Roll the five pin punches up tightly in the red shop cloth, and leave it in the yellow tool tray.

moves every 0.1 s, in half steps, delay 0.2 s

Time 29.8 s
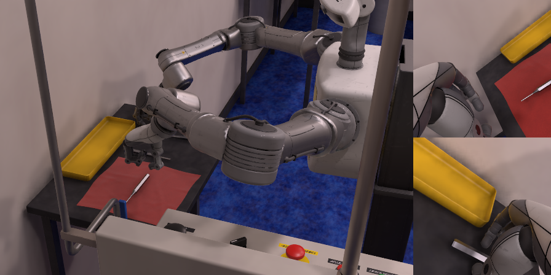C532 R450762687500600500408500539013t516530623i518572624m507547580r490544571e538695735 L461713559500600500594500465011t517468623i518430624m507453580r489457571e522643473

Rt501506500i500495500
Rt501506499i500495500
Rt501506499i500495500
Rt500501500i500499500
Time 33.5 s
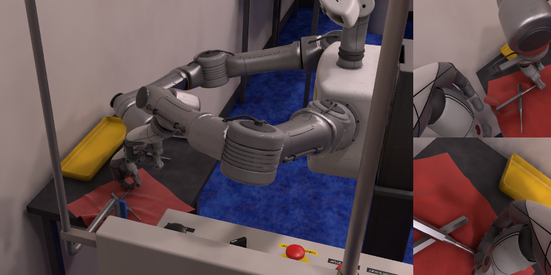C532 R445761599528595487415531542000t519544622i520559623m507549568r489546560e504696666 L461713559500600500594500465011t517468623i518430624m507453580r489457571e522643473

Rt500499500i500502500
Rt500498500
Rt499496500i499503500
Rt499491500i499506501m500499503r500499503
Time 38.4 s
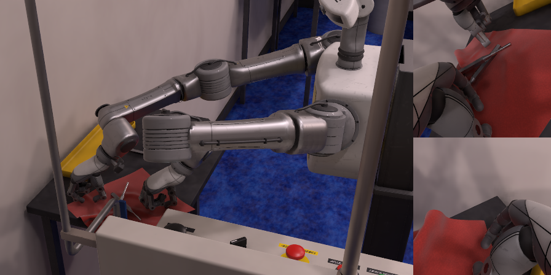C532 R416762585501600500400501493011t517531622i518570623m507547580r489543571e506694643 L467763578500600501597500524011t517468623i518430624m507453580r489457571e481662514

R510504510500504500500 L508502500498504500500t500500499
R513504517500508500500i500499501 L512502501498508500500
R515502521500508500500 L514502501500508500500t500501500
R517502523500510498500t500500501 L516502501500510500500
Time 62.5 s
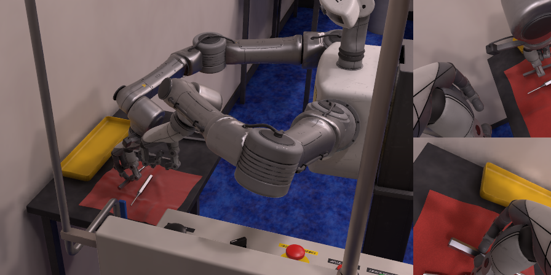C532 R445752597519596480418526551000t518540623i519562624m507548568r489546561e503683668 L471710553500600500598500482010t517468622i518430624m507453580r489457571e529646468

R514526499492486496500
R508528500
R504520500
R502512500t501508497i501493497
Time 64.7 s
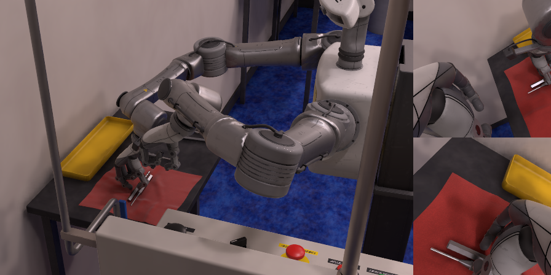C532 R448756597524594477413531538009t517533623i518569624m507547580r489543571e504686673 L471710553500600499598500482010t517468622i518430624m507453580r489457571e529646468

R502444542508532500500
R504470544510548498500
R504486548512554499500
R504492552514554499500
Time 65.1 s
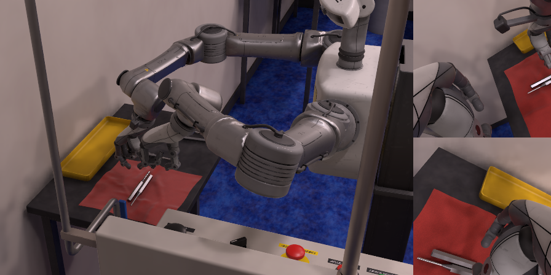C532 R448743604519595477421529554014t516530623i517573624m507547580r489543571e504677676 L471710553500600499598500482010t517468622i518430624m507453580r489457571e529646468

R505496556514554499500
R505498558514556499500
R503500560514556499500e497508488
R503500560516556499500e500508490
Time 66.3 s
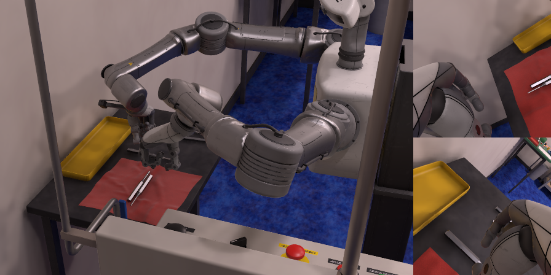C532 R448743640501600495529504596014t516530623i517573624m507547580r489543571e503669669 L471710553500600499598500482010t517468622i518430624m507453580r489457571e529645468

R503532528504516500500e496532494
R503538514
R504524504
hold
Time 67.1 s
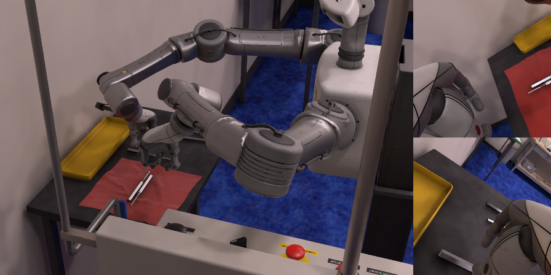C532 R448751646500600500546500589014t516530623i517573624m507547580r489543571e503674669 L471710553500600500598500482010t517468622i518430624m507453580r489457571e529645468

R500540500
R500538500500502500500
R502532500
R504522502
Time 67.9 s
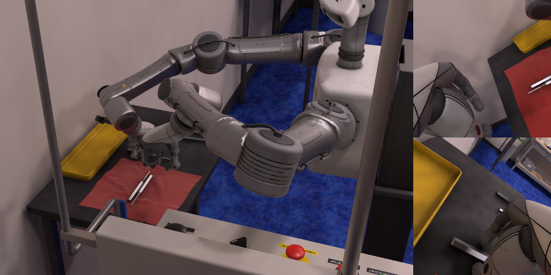C532 R447762646501600500546500589014t516530623i517573624m507547580r489543571e503682666 L471710553500600499598500482010t517468622i518430624m507453580r489457571e529645468

Rt501506500i501494500
hold
Rt501506500i501494500
Rt501506500i501494500
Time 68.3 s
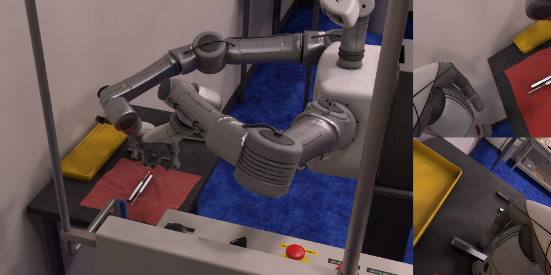C532 R447762646500600500546500589007t517534623i518568624m507547580r489543571e503682666 L471710553500600499598500482010t517468622i518430624m507453580r489457571e529645468

Rt501506500i500494500
Rt500501499i500494499
Rt500504498i500496498
Rt500506497i501494496m500500498r500500498
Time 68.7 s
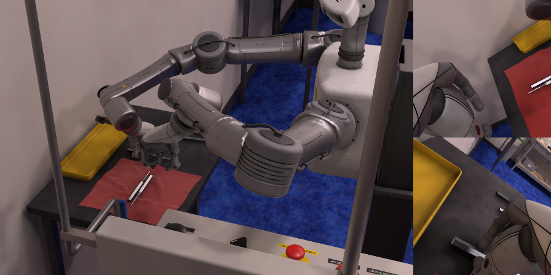C532 R447762646500600500546500589001t518538623i519563625m507547580r489543571e503682666 L471710553500600499598500482010t517468622i518430624m507453580r489457571e529645468

Rt501507498i501495497m500500496r500500497
hold
Rt500506499m500500497r500501497
Rm500500497
Rt500506498
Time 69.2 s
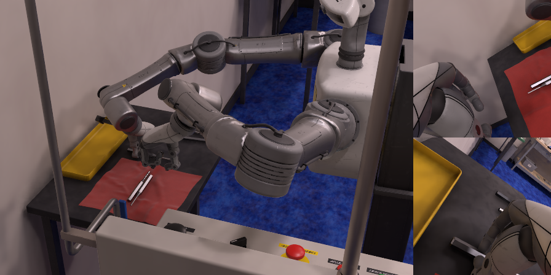C532 R447762646500600500546500589000t518539622i519562623m507547576r489543568e503682666 L471710553500600500598500482010t517468622i518430624m507453580r489457571e529645468

hold
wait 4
R502492502
R502484502
R504474500
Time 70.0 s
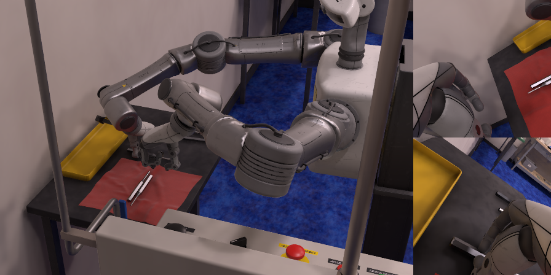C532 R447762646500600500546500589000t518540622i519562623m507547574r489544566e503682666 L471710553500600499598500482010t517468622i518430624m507453580r489457571e529645468

R504466500t500507498i501495498m500500499r500500498
R502458502t500508497i501494497m500500498r500501498
R504460502t500508497i501493497m500500497r500501497
R504474502t500509496i501491496
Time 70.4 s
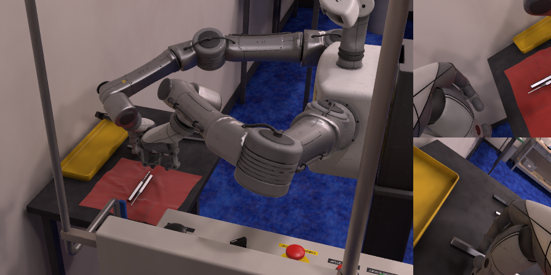C532 R447757646500600500546500589000t518540622i519562624m507547573r489544566e503679667 L471710553500600499598500482010t517468622i518430624m507453580r489457571e529645468

Rt501510496i502491496m500501498r500501498
R502496502t501511496i502490496m500501498r500501498
Rt501511496m500501498
R504494498t500510496
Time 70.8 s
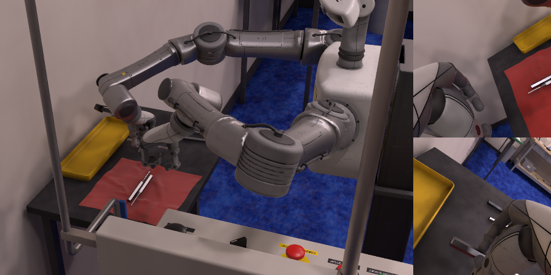C532 R447752646500600500546500589000t518540622i519562624m507548570r489546563e503676668 L471710553500600499598500482010t517468622i518430624m507453580r489457571e529645468

R503482488t500510496m500500499r500500499
R501470476498494500500t500510496
R501474470494476500500t500511496
R502486468492460498500t500511496
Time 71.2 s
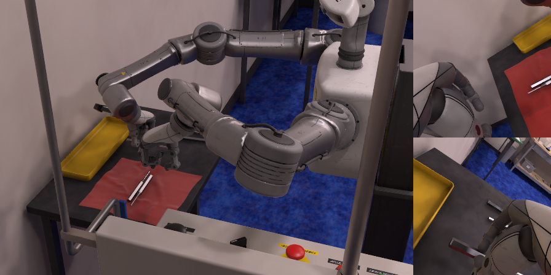C532 R447750644501600500546500589000t518540623i519562624m507549568r489546561e503674666 L471710553500600499598500482010t517468622i518430624m507453580r489457571e529645468

R502492466490450496500t500511496
R500494460488446495500t500510496
R498496454488446497500t500510495
R498496450488446497500t500510495
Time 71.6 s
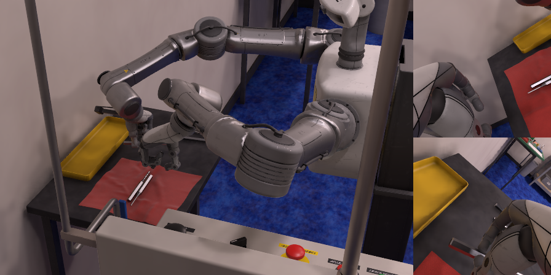C532 R447747636504600494517505598000t518541623i519562624m507548568r489546560e503669666 L471710553500600499598500482010t517468622i518430624m507453580r489457571e529645468

R499496446488446497500t500510496
R499496446488446497500t500510496
R499498446488446497500t500510496
R499498446488446495500t500510496
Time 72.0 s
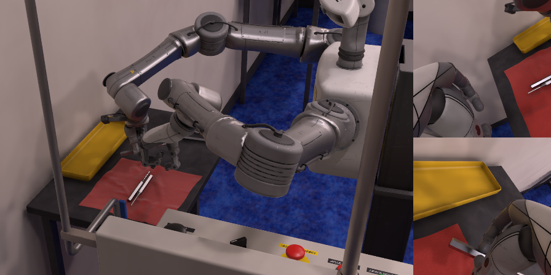C532 R446747626509599489481512597000t518540623i519562624m507548568r489546560e503667666 L471710553500600499598500482010t517468622i518430624m507453580r489457571e529645468

R498498448486446495500t500510496
R498498448486448497500t500510496
R498500452486448497500t500510496
R498502456488446497500t500510496
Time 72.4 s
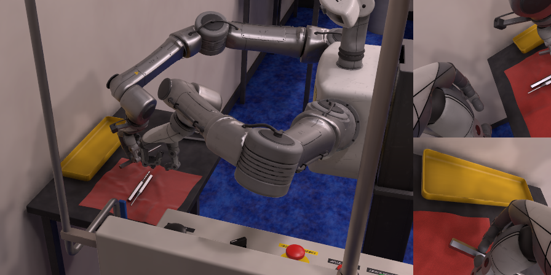C532 R445747612519597486441523577000t518540623i519562624m507548568r489546560e503666665 L471710553500600499598500482010t517468622i518430624m507453580r489457571e529645468

R498506462488448497500t500510496
R500512466488454497500t500510496
R499530470492472498500t500510496
R499544472496490500500t500510496
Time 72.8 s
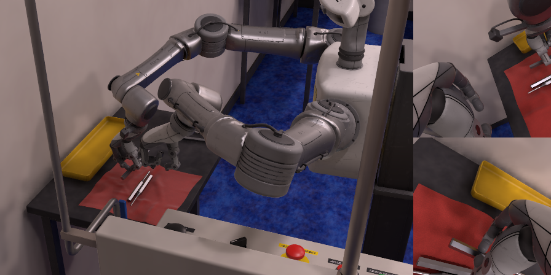C532 R445748604526596488418529550000t518540623i519562624m507548568r489546560e503669665 L471710553500600499598500482010t517468622i518430624m507453580r489457571e529645468

R503546482t500510496
R502534496498500502500t500510496
R502518502t500510496
R504510502t500508497i501493496
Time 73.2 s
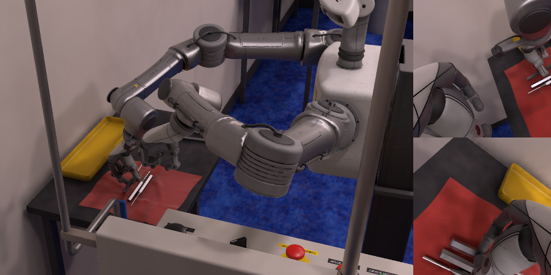C532 R444758598529595488413531538000t518540623i519562624m507548568r489546560e503677662 L471710553500600500598500482010t517468622i518430624m507453580r489457571e529645468

Rt500503499i500497499
R502498502t500499500i500501500
hold
Rt500499500i500501500
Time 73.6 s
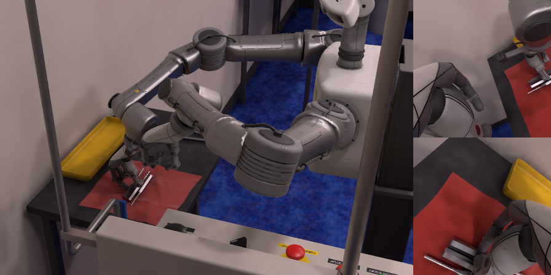C532 R444760598529595487413531538000t518540623i519562625m507548568r489546560e503678662 L471710553500600499598500482010t517468622i518430624m507453580r489457571e529645468

Rt500497500i500502500m500499502r500499502
Rt499495500i499505500m500499506r500499505
Ri499504499m500498508r500497507
Rm500499508r500498507
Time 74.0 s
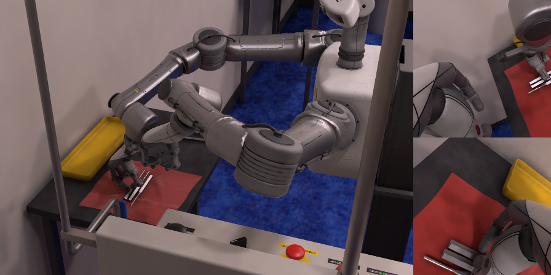C532 R444760598529595487413531538002t518538623i519564625m507548569r489546562e503677662 L471710553500600499598500482010t517468622i518430624m507453580r489457571e529645468

Rm500500506r500499505
Rt500500499m500500502r500500503
Ri500499500m500501502r500500502
hold
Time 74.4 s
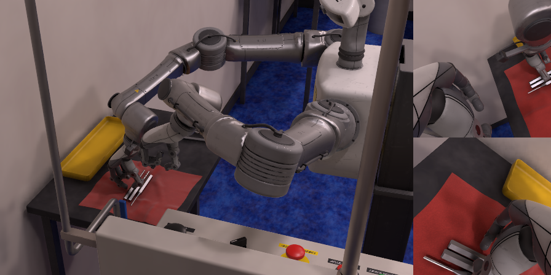C532 R444760598529595487413531538006t517535623i518568624m507546579r489543570e503677662 L471710553500600499598500482010t517468622i518430624m507453580r489457571e529645468

hold
R504488502t499496500i499503500
R506476502t499492500i499507500
R508474502502498506500t498490500i499510500
R512480503505494514500t498489500i499511499
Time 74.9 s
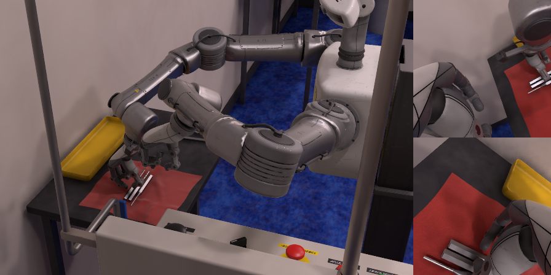C532 R444759598529595487413531538007t517534622i518568624m507547580r489543571e503677662 L471710553500600499598500482010t517468622i518430624m507453580r489457571e529645468

R516486505507492520500t499491500i499509499
R520488505509492524500t499494500i499505500
R520494505509492524500
R518500505509492522500
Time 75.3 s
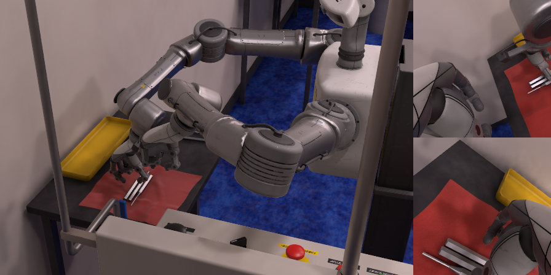C532 R446755598520598491409522536026t515522622i517580623m507547580r489543571e503671664 L471710553500600500598500482010t517468622i518430624m507453580r489457571e529645468

R514506505507494518500
R512512503505496514500
R508520502
R506524502
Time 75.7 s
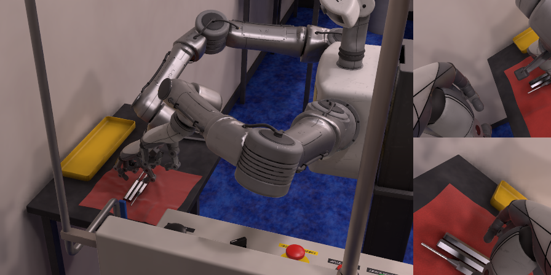C532 R449756600502600499405503531030t515519622i516582624m507547580r489543571e504665664 L471710553500600500598500482010t517468622i518430624m507453580r489457571e529645468

R504522502
R502514502
R502506502
Rt500502500i500498500
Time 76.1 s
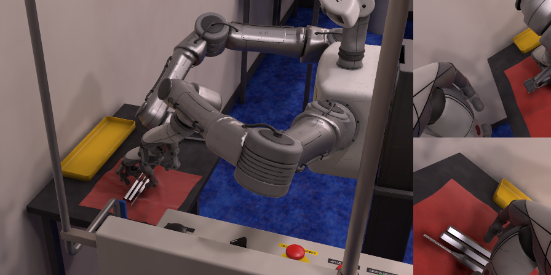C532 R449761600500600499405501531030t515519622i516582624m507547580r489543571e503667663 L471710553500600499598500482010t517468622i518430624m507453580r489457571e529645468

Rt500503500i500497499
Rt500506500i501494499m500500498r500500498
Rt500502500i500498500m499500500r501500500
Ri500499500
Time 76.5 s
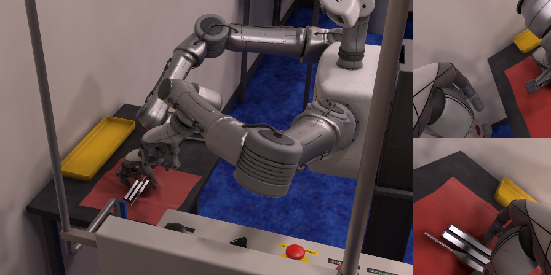C532 R449761600500600500405501531027t515520622i517581623m507547580r489543571e503667663 L471710553500600499598500482010t517468622i518430624m507453580r489457571e529645468

Rt500504499i501495499m500500499r500500499
Rt500502500i500498500m500500501r500500501
Rt500502500m500500501
Rt500504500i500497500m500500499r500500499
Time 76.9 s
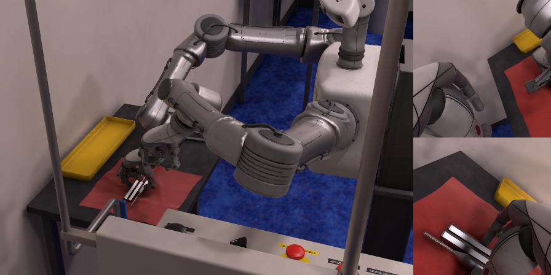C532 R449761600500600499405501531020t515525622i517575623m507547579r489543570e503667663 L471710553500600499598500482010t517468622i518430624m507453580r489457571e529645468

Rt500505499i500495499m500500496r500500497
Rt500504499i501496499m500500498
Rt500502499i500498499r500500499
Rt500499500i500501500m500500502r500500502
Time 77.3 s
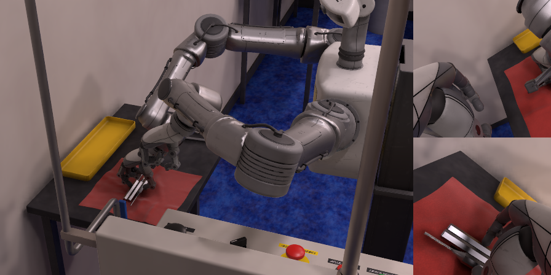C532 R449761600500600499405501531019t516526622i517575623m507547577r490543569e503667663 L471710553500600499598500482010t517468622i518430624m507453580r489457571e529645468

Rt499497500i499504500m500500503r500500503
hold
hold
hold
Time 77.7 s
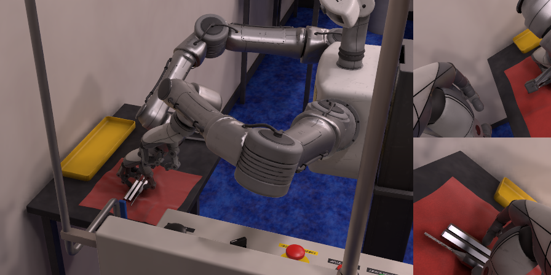C532 R449761600500600499405501531023t515523622i517578623m506547580r490543571e503667663 L471710553500600499598500482010t517468622i518430624m507453580r489457571e529645468

hold
R504472500t500503500i500497500
R504446504t501505500i501496500
R511422517500504500500i501496500
R518414533500512500500t501504500i501496500
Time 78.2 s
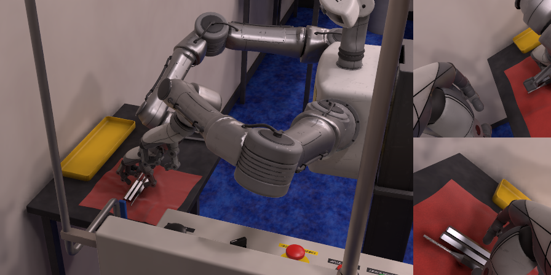C532 R449756600500600499405500531020t516525622i517577623m506547580r490543571e504664664 L471710553500600500598500482010t517468622i518430624m507453580r489457571e529645468

R528434549500530500500t500502500m500500499
R533464562502546500500t500500501i499500500m501500500
R539486572502554498500t500501500i500499500m501500500
R542494580500556498500t500504499i500496499m500500499r500500499
